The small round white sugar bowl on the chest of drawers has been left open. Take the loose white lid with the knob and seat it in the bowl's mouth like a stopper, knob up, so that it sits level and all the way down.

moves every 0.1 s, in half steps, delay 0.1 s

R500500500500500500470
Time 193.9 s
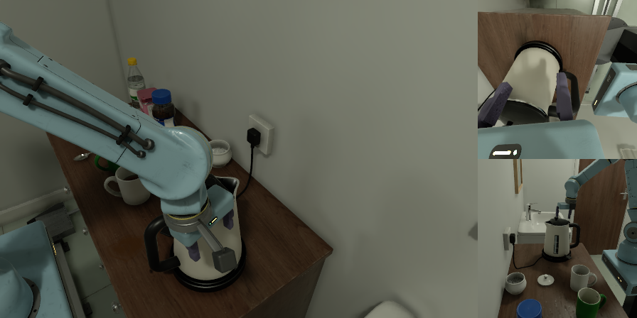C539 R485615325506600500436504424072e416517312

R494490492499496498500
R483472481498490496500
R468452481499486492500
R456436493498480490500
R447434518497476488500
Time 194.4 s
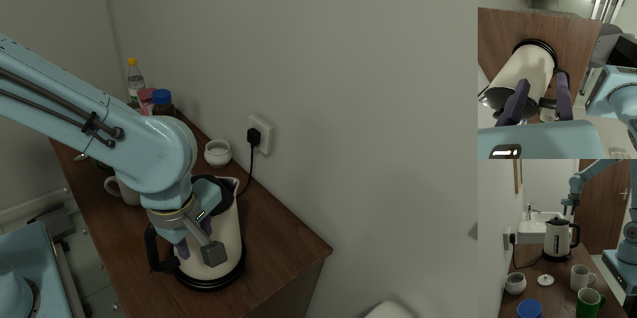C539 R479605322512599500444507417042e402513315

R442446548497476488500
R442466573497476488500
R447490585495476489500
R461508593497474488500
R472520597497474488500
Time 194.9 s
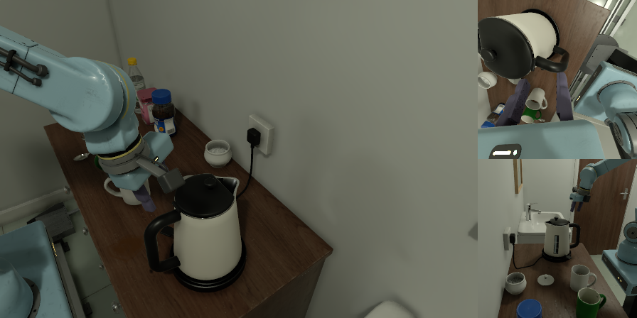C539 R464598341523597501466509406042e382512324

R481526599497474488500
R488530601497474488500
R493532601499476487500
R496536599499476487500
R498538598497474488500
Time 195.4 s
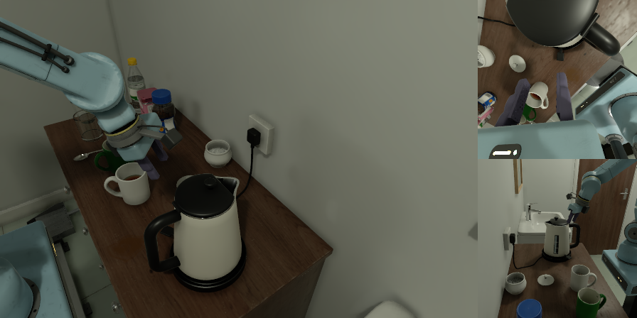C539 R461608370535594505493508401042e391512324

R501538595497476488500
R500542593499476487500e600520516
R501548591499476487500e599526534
R503554590499476487500e592532552
R504560587496474486500
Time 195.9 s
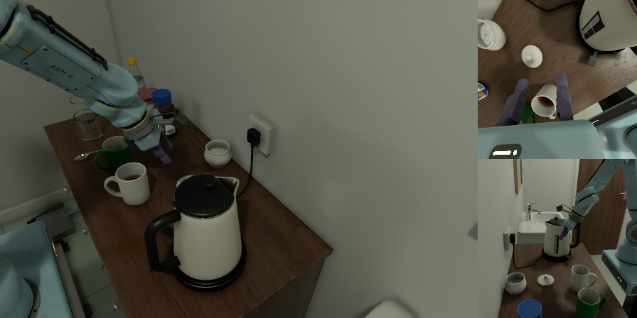C539 R461620395543590512517505402042e418518331

R506566580496474486500
R508576570498474486500
R509580557499478487500
R507582543498484490500e558556565
R508576529498490494500
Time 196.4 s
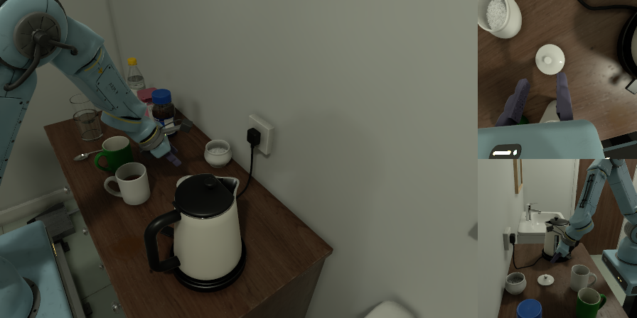C539 R462639411549585519536501407042e435531351

R507560512
R503540503
R503520501
hold
hold
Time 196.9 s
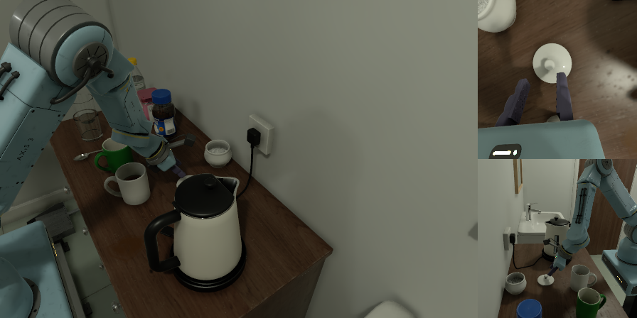C539 R463649413549585520537500407042e441538357

R499498498
hold
R503506501
R508520508
R511530511
R514532512
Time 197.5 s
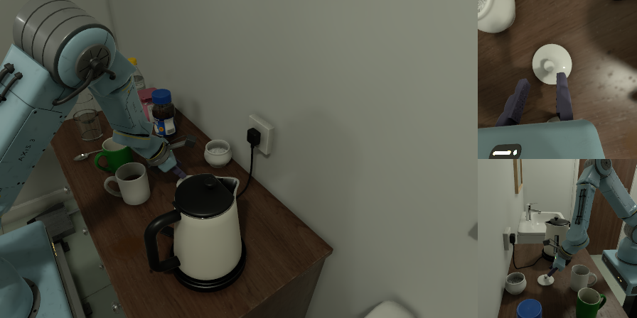C539 R464651414549585519537500407042e443541359

R515530509
R513526505
R510518504500498500460
R506508504502498499460
R503504501502500499461
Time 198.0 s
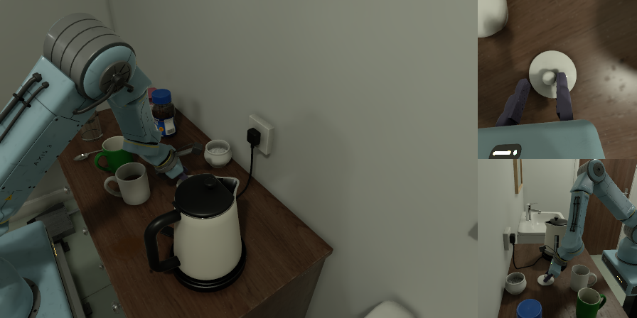C539 R468658416549585520538500407035e447546362

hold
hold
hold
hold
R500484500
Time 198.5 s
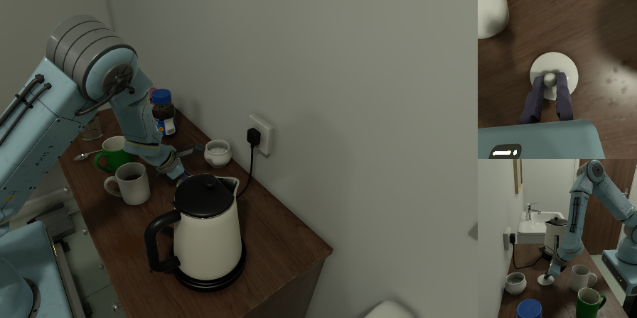C539 R468658416549585520538500407018e447546362

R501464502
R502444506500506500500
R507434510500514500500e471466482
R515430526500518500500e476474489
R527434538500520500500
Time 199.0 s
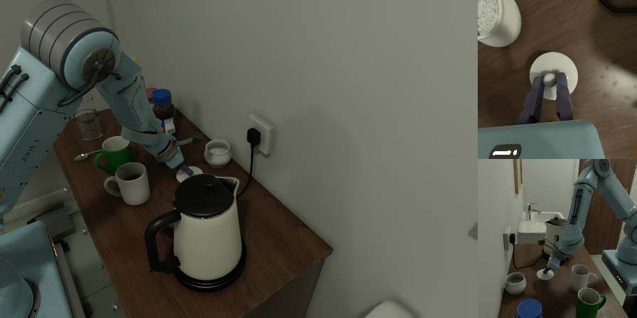C539 R470644419551585516530500405020e441538358

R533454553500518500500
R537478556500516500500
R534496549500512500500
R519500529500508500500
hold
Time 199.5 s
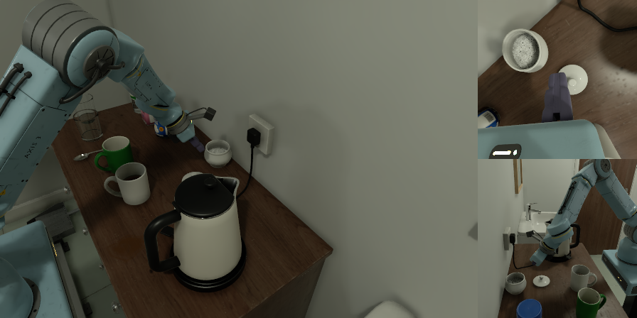C539 R477638431552585509517500402000e441542364

hold
R499502498500498500540
R487506486501488497540
R475512472500476496540
R467518462502470495532
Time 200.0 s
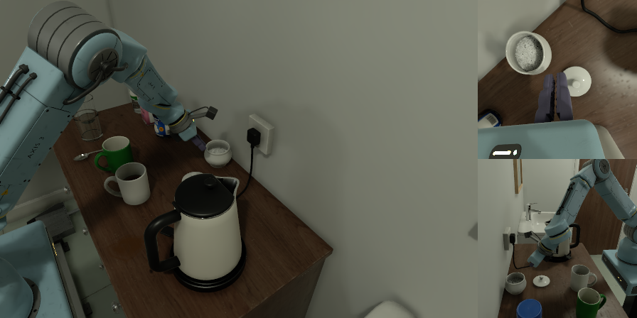C539 R475639428552584514525500403023e440540362

R465524458502466495500
R467528458500466496500
R471530462500468496500
R481536476501474497500
R492536486502480499500
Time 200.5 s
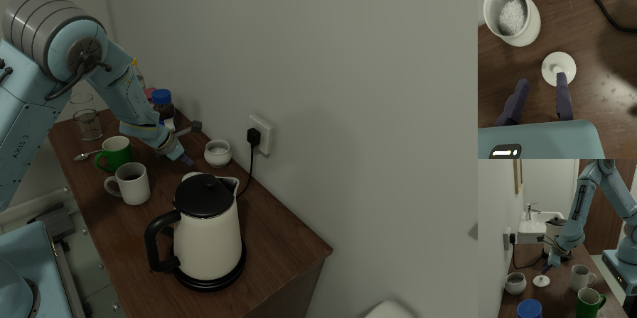C539 R467646418549582530552500415042e441538356

R498524496
hold
R500500500
hold
hold
hold
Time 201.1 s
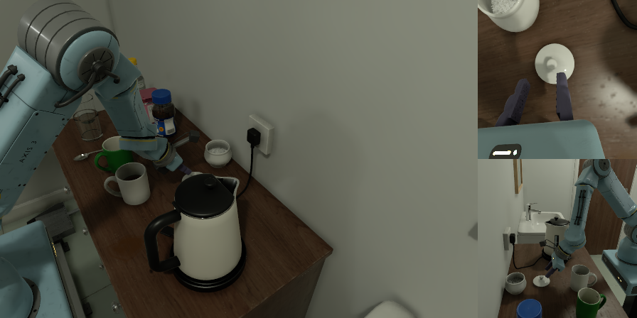C539 R467649417548581532556500417042e443539356

R508512503
R514524507
R517532510e529532512
R515530511
R515524509
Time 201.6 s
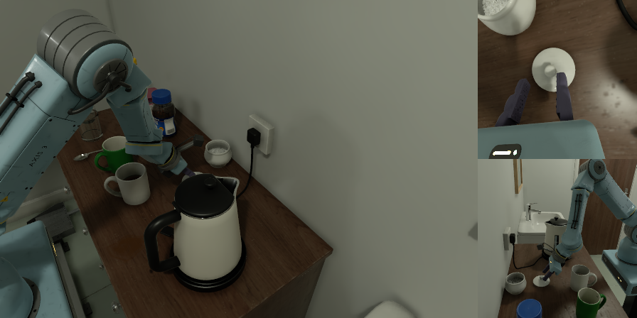C539 R470655419548582532556500417042e448545359

R512516508499500498460
R507512506499500498460
R503508503500500500460
hold
hold
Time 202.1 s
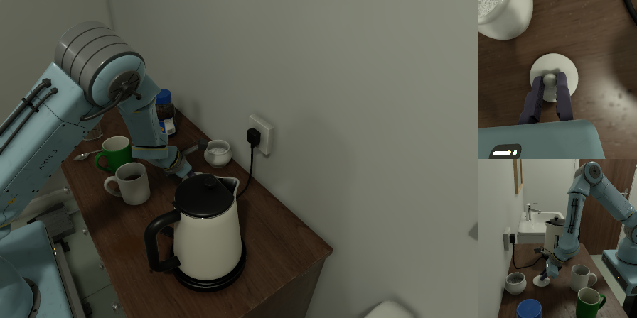C539 R472658421548581532556500417019e450548360

hold
hold
hold
R500478500
R501454502500504500500
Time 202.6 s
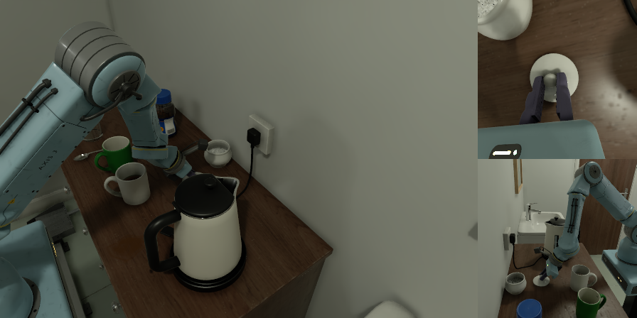C539 R472655421549581532555500417018e449547360

R502430506502514499500
R508420514500524500500
R520426531500528500500e460472504
R527442549500526500500e483496516
R530472550500522500500
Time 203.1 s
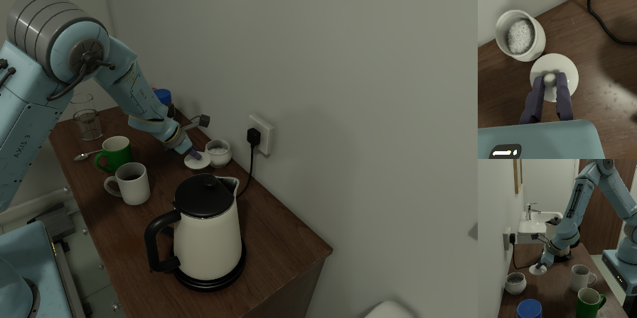C539 R476639427554581522538500408018e439538360

R526492541500518500500
R515500524
R506500508
hold
hold
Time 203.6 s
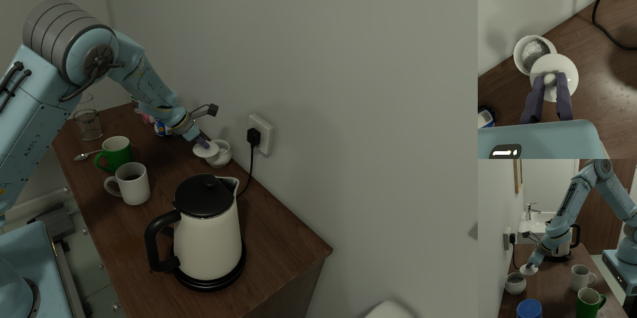C539 R479638433555581518531500405018e440541364

R514502522
R527502543
R533508551
R532508545
R523510534
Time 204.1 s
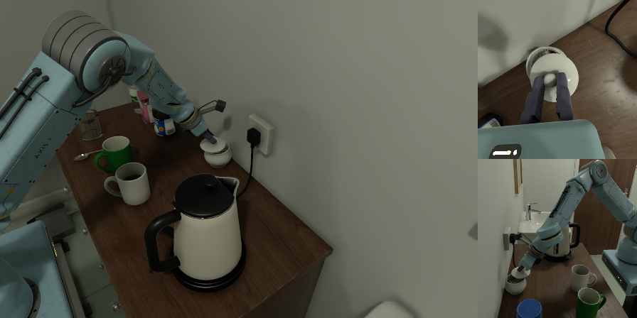C539 R486639442555581518531500405018e443548370

R513512521
R505514507
R503516501
R500520500
R498518501
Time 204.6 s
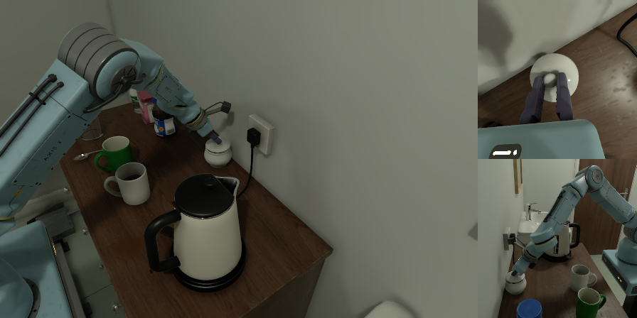C539 R487643445555581518531500405018e445552373

hold
R500504500
R500504500
hold
R500504500500502500510
R500502500
R500500500500500500513
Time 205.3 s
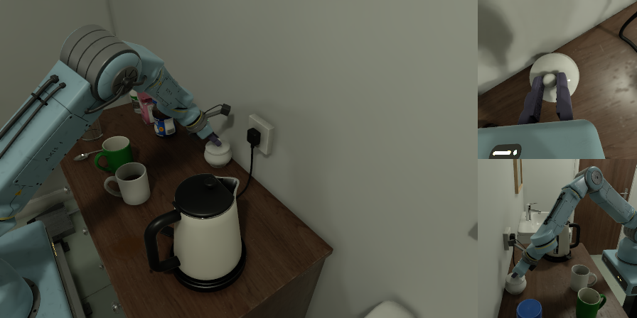C539 R487644445556581517530500405028e445553373

R501496497
R499494498500500500509
R493486494
R485472491e495480483
R477458486501500502500
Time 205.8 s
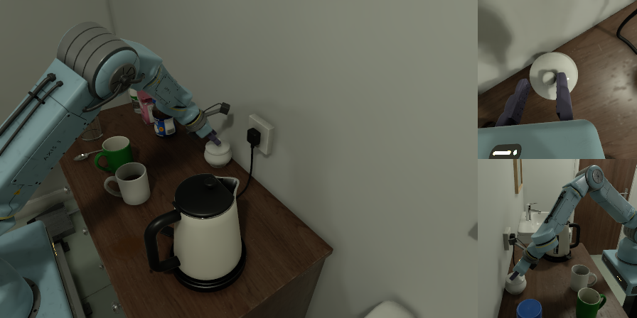C539 R486641444556581518530500405042e444550371

R470448486499500503500
R462440488498500505500
R460440489498500505500
R467446488498500505500
R475458491498500505500
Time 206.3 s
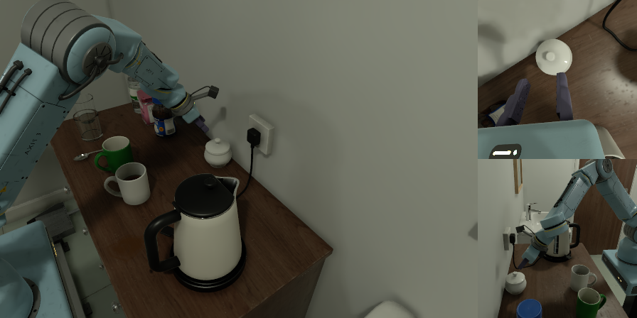C539 R477626440553583517531500405042e437539364

R488476497
hold
R500500500
hold
hold
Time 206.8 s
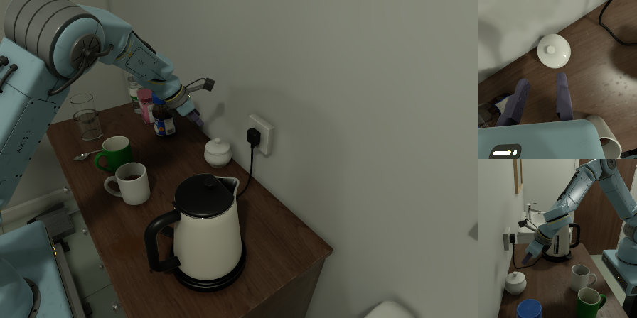C539 R475623440551584516531500405042e436538363

hold
hold
hold
hold
hold
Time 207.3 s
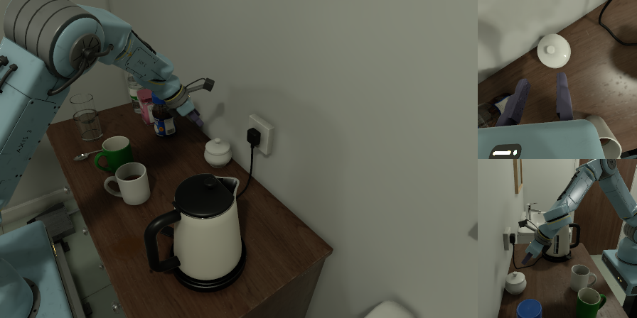C539 R475623440551584516531500405042e436538363

done
